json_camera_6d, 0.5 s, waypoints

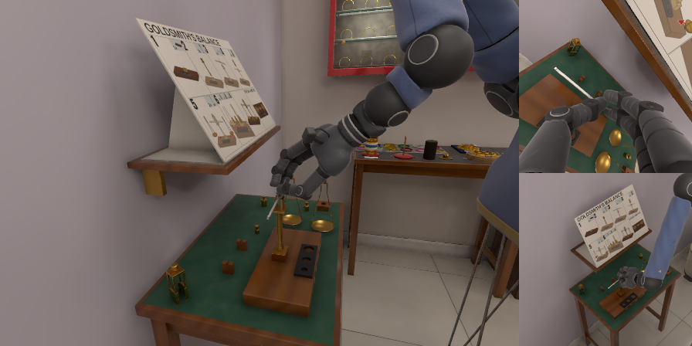R 52 26 623, -64 55 54, -18 -79 59, 0, tips 0 -9 176, 15 6 176, -15 9 178. Base. Camera 462, -4 -94 -33
{"arm": {"position": [0.052, 0.026, 0.623], "rotation": [-0.746, -0.278, -0.605, -0.181, -0.790, 0.586], "gripper": 0.000, "thumb": [0.000, -0.009, 0.176], "index": [0.015, 0.006, 0.176], "middle": [-0.015, 0.009, 0.178]}, "base": [0.000, 0.000, 0.000]}

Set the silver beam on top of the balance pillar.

{"arm": {"position": [0.046, 0.030, 0.627], "rotation": [-0.828, -0.169, -0.535, -0.273, -0.713, 0.646], "gripper": 0.000, "thumb": [0.000, -0.005, 0.174], "index": [0.015, 0.006, 0.176], "middle": [-0.015, 0.001, 0.175]}, "base": [0.000, 0.000, 0.000]}
